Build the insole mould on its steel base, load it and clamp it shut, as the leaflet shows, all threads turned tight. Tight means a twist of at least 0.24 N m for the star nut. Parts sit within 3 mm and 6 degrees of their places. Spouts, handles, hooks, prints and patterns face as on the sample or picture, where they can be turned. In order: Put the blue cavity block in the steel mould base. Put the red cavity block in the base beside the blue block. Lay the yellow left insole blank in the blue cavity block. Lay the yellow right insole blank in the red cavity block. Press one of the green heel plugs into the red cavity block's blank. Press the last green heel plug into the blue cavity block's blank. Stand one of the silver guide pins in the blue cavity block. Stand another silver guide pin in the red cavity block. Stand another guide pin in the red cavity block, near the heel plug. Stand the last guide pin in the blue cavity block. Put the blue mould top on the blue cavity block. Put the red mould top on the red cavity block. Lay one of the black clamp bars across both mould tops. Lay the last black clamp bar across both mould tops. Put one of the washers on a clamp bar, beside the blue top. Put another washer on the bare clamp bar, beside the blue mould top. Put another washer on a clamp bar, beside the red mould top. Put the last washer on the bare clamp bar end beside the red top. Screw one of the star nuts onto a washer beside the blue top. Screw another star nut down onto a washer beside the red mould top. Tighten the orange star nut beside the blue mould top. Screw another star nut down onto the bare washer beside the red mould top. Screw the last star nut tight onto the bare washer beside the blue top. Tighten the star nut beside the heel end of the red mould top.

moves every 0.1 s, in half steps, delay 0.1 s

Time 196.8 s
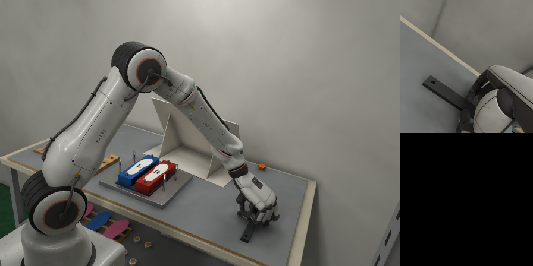C523 R568668459500600499590500457007t524547654i525588656m509561593r486558583l470558575e471538423

R498476500500498500500
R496446501500494500500t502521490r499502498l500501498
R488414507500484498500m500502498r499502498l500501499
R474398512500474498500
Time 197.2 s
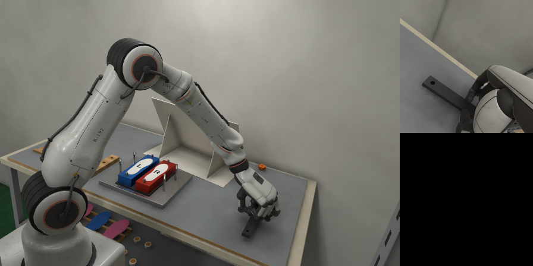C523 R566656460501600499593499465008t525547654i525588656m509563589r486560580l469559573e466534419

R460406523500466500500
R446422530500464500500
R434442538500462500500
R426458542501462502500
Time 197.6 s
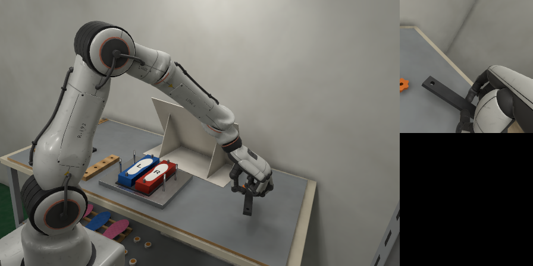C523 R556642466502600499599498487008t524547654i525588656m509564589r486560580l469559572e452527410

R422472545501460502500
R419482547501460502500
R417490546501462502500
R419494547501462502500
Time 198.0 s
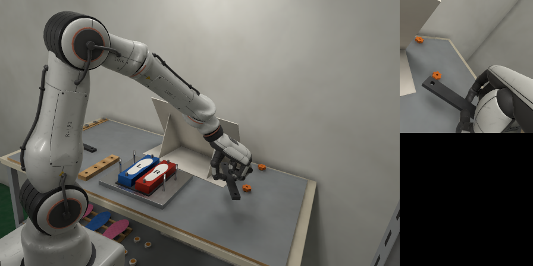C523 R537638478502600499598499520008t524547654i525588656m509564589r486560580l469559572e442524404

R419496549501462502500
R419496549501462502500
R417496548503462503500
R417496546503462503500
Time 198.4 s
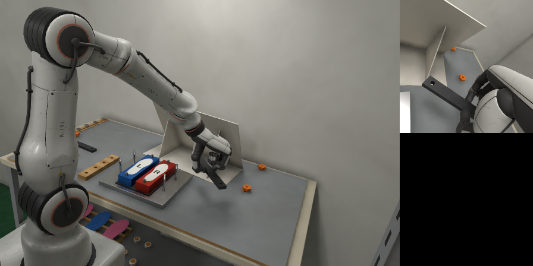C523 R520638489502600500588499547008t524547654i525588656m509564589r486560580l469559572e436523399

R419498547501462502500
R419496549501460502500
R417498548501460502500
R417498548501462502500
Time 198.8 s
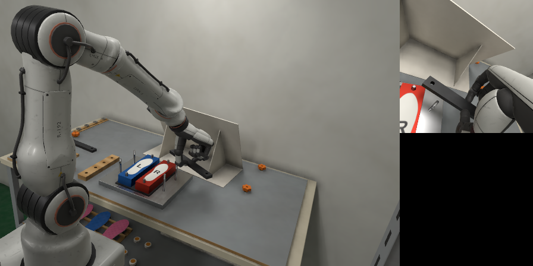C523 R504638498502600499573499568008t524547654i525588656m509564589r486560580l469559572e434523397

R419498549501462504500
R418498551501462504500
R414500552503462503500
R412504551503466503500
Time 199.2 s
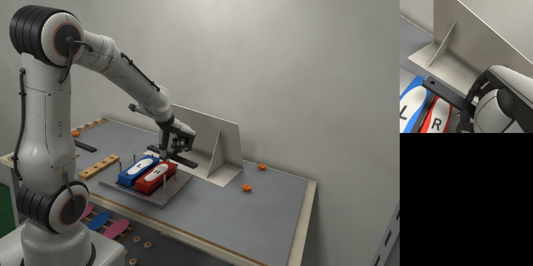C523 R487639509502600499551499586008t524547654i525588656m509564589r486560580l469559572e434523398

R426512542501476502500
R448520531501488504500
R469516517
R488506505
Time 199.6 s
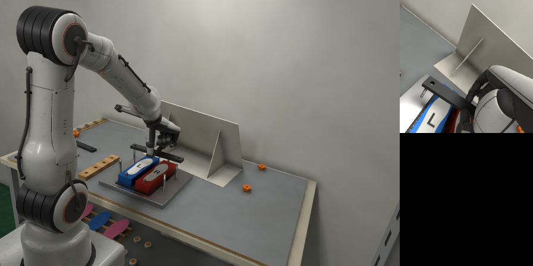C523 R475643516501600499540500591008t524547654i525588656m509564589r486560580l469559572e435523402

R498498500
hold
hold
R503498497501500502500
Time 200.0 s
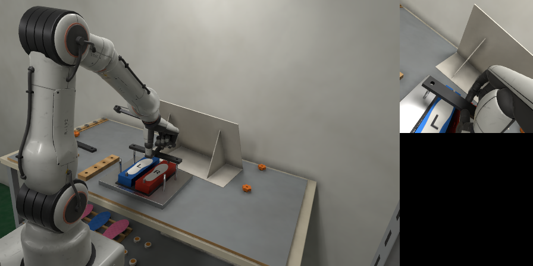C523 R475643516500600500541500591008t524547654i525588656m509564589r486560580l469559572e435523403

R503502497503500507500
R502504499
R502504499
R500502498
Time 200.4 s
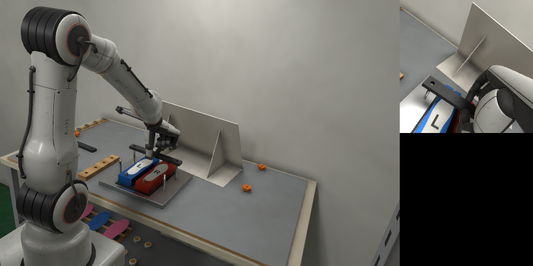C523 R475645516497600501541500591008t524547654i525588656m509564589r486560580l469559572e436524404

R500504498
R500504498
R500504498
hold
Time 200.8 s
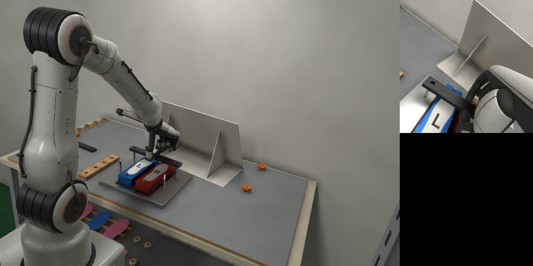C523 R475646516497600501541500591008t524547654i525588656m509564589r486560580l469559572e436524405

hold
hold
R499496498
R499502498
R500506498
